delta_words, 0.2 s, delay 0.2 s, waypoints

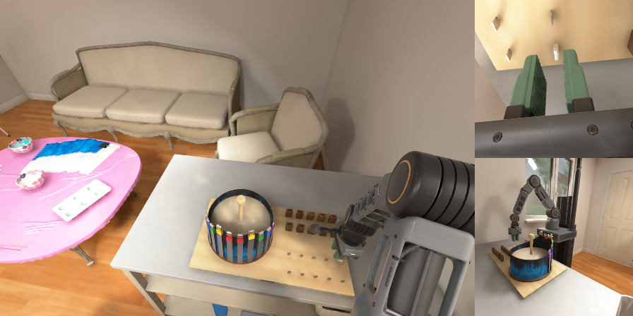R 340 717 341, -1 100 1, 10 -1 99, 20. Base. Camera 1574, 0 66 75, 100 0 0

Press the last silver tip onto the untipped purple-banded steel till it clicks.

R right 26 down 24 near 4 cw 4 tipright 1 close 1 B500500500
